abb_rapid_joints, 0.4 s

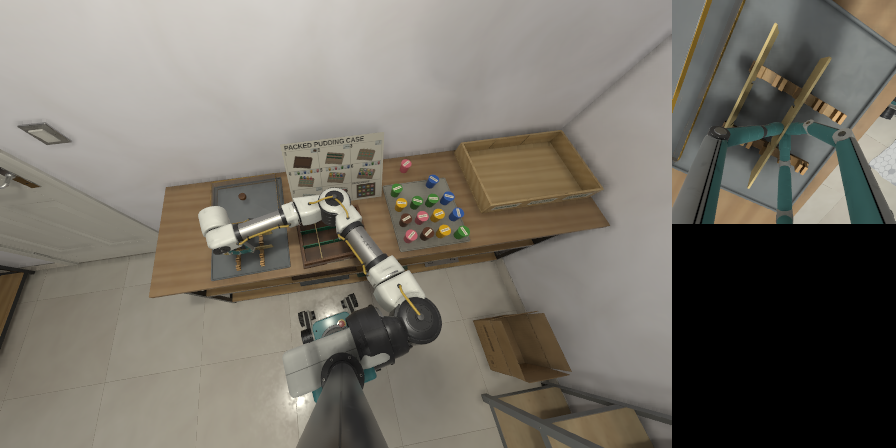R joints 88 -7 -89 89 84 -92 -76, 491 237 44, 0 0 -100, -99 15 0, 0, tips 0 -6 199, 4 3 199, -3 3 199. Torso joints 298. Base. Camera 102 -20 979, 37 -13 -92, -32 -95 0
MoveAbsJ [88.4,-6.6,-88.5,88.6,83.6,-92.0,-76.5], vmax, fine, tool0;
g_MoveTo 0.0;
Set_thumb [0.0,-6.4,198.9];
Set_index [3.8,3.3,198.8];
Set_middle [-3.3,3.3,199.2];
Set_torso [298.3];
Set_base [0.0,0.0,0.0];

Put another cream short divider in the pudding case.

MoveAbsJ [92.3,-6.4,-83.9,89.4,87.5,-96.3,-76.0], vmax, fine, tool0;
g_MoveTo 47.9;
Set_thumb [0.0,22.8,185.7];
Set_index [-29.0,-17.1,178.8];
Set_middle [30.4,-17.2,178.9];
Set_base [0.0,-0.1,0.0];
